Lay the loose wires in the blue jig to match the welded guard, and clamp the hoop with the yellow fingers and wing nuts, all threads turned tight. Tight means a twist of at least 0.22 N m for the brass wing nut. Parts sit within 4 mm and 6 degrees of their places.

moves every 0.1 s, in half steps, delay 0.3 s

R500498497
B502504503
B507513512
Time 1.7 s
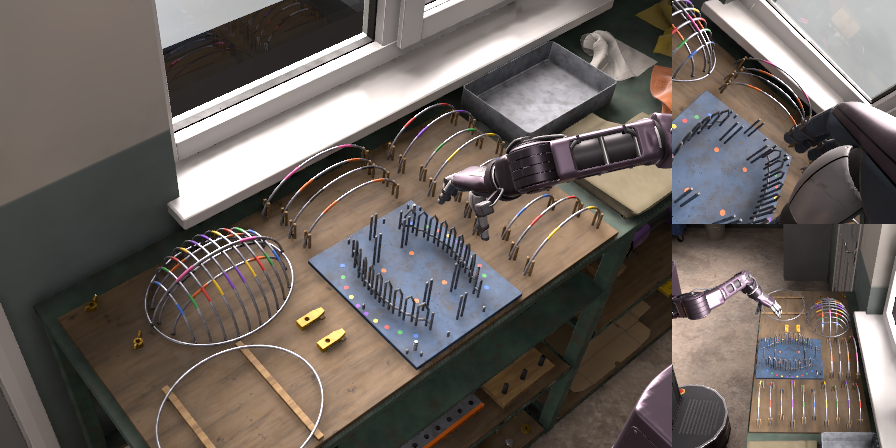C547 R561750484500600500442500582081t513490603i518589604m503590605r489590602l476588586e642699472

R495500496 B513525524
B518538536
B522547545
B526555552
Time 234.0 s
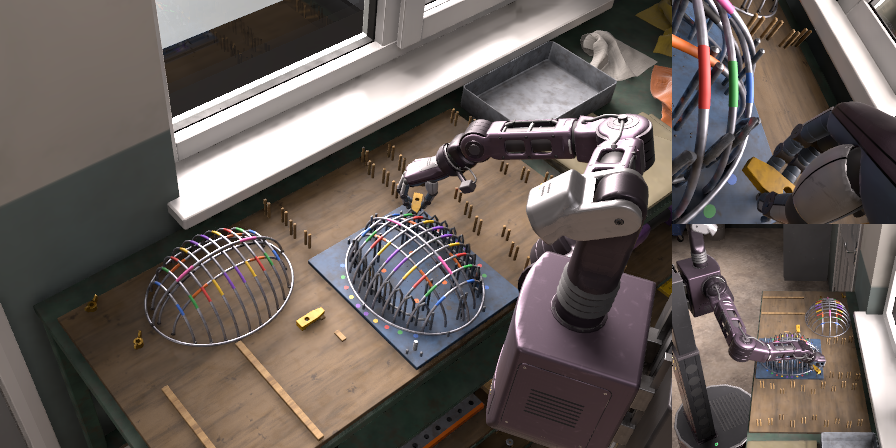C547 R551804545500600502402499520014t513527605i520553605m505553605r492535547l482535543e629735513

R491500495503498500500e488486508
Re495492503
hold
hold
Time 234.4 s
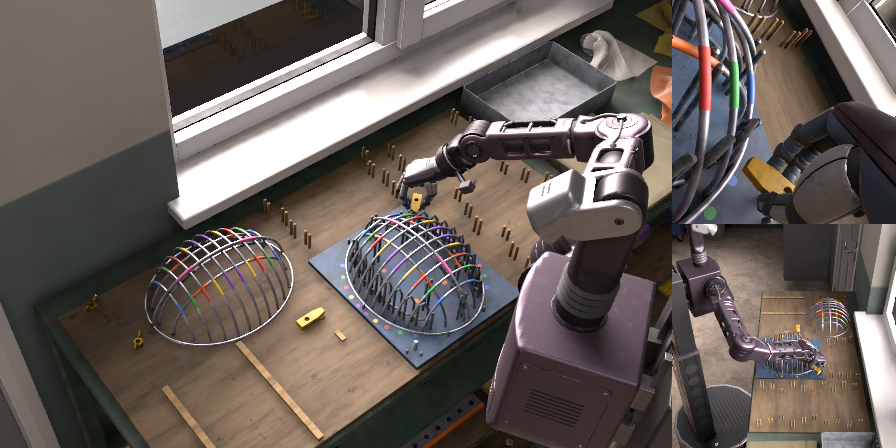C547 R550804545500600503402500519014t513527605i520553605m505553605r492535547l482535543e628734514

R500498497
Rt500512496i498494498m501494497r500501500
hold
hold
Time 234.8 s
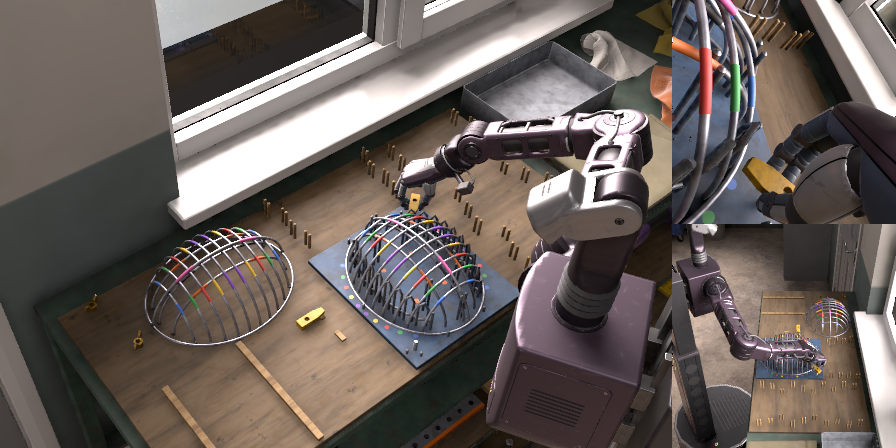C547 R550804545500600504402499519014t513527605i520553605m505553605r492535547l482535543e628734513

Rm499495498
R500500497499500502500
R500500497497500503500
R498502499
R498502499e493492505
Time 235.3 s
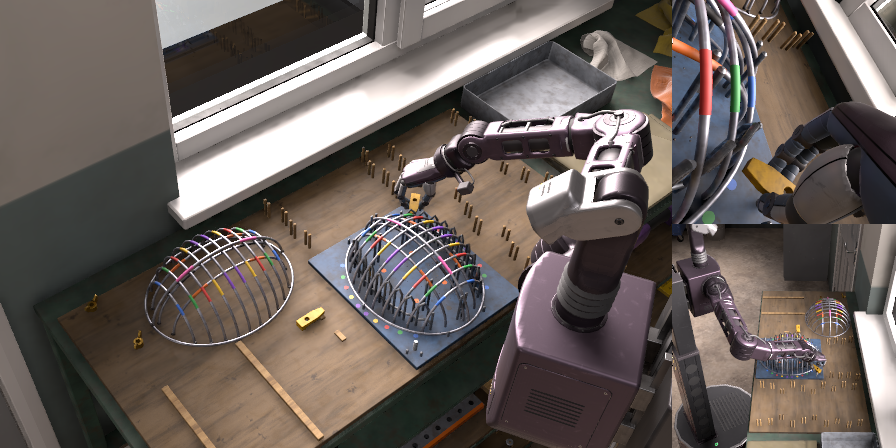C547 R550804545500600503402499519014t512527604i519553605m506553605r492536547l482535543e628734513

R500504497e493488505
R500508497
R497510497
R498514496
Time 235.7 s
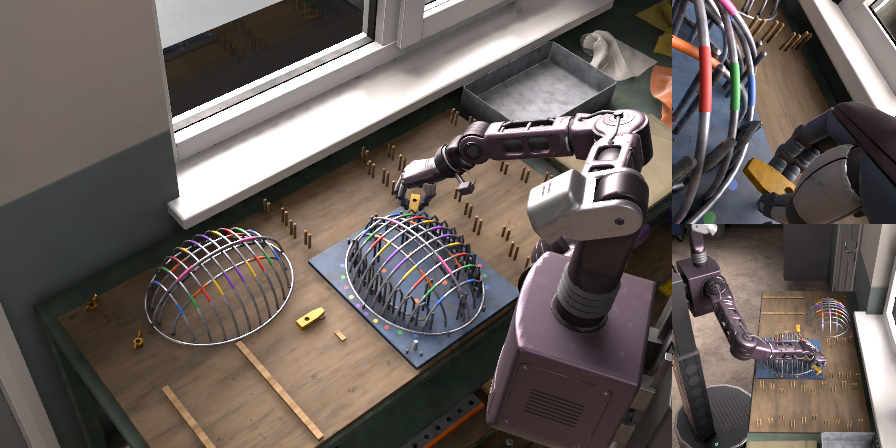C547 R550805545498600502402498519014t512527604i519553605m505553605r492536547l482535543e627733514

R500516497
R500516497
R500514497
R497510497
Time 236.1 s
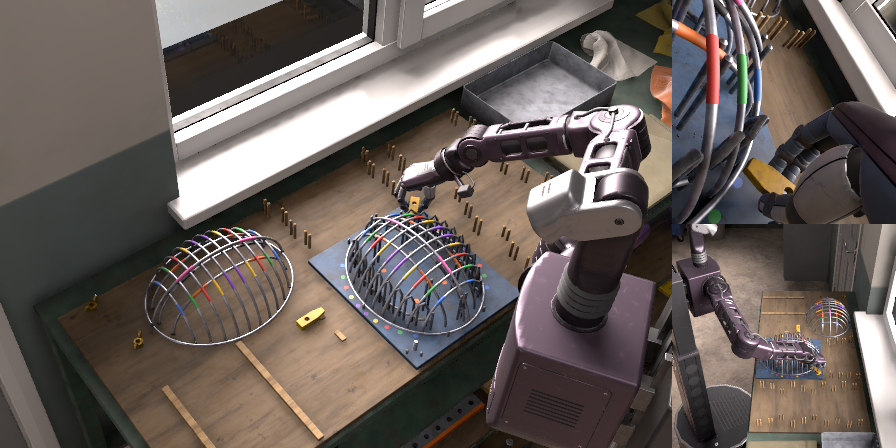C547 R550808545498600502402498519014t512527604i519553605m505553605r492536547l482535543e626732515

R497506497
hold
hold
Rt501509498i500496499m500496499
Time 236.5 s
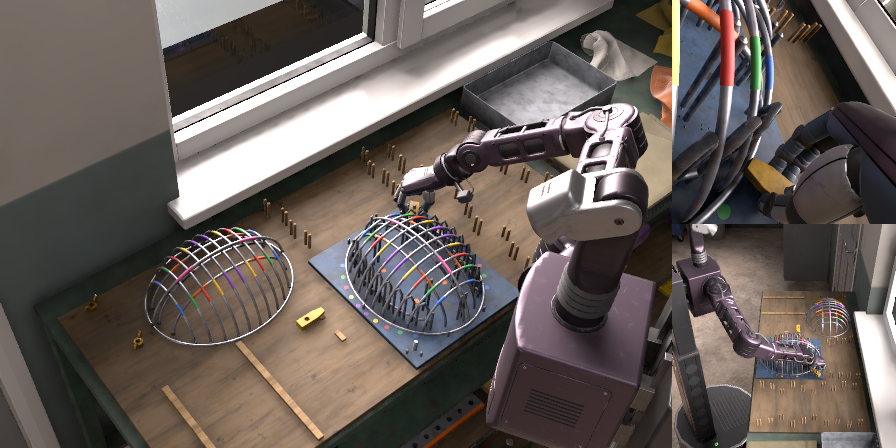C547 R550810545498600502402498519014t512526604i519553605m505553605r492536547l482535543e624732515

Rt500503500i500499500m500499500
Rt500499500i500501500m500501500
Rt500497500i500503500m500503500
Rt500495500i500505500m500505500
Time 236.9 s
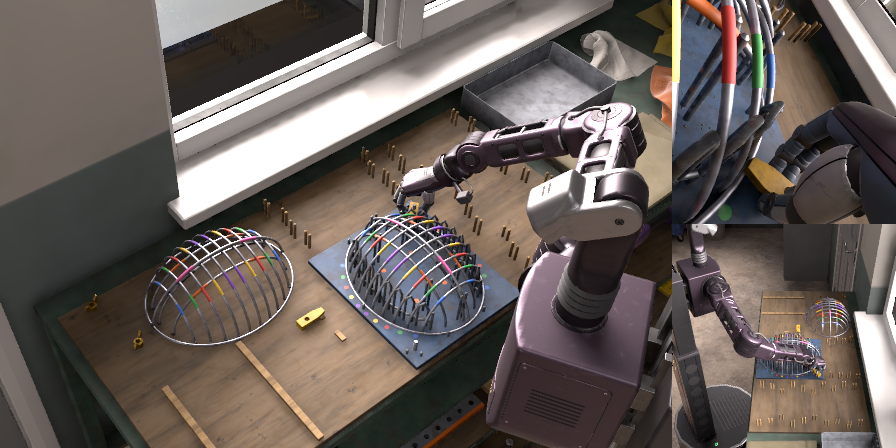C547 R550811545498600502402498519014t512526605i519553605m505553605r492536547l482535543e624732515

Rt500493500i500506500m500506500r500498502l500500502
Rt501493499i500503500m500504500r500499502l500499503
Ri501501500r500498506l500498505
Rt500498500i501500500
R500498497t500501500r500500503l500500502
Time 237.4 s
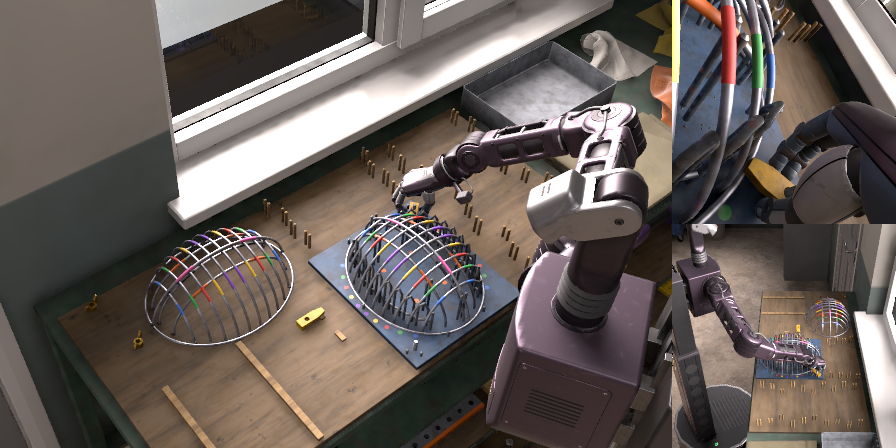C547 R550811545498600502402498519026t512520605i519559605m505559605r492535548l482535544e624732515

Rr500500502l501500501
Rr500500502l501500502
R500494497
R500478497
R497456497e519492492
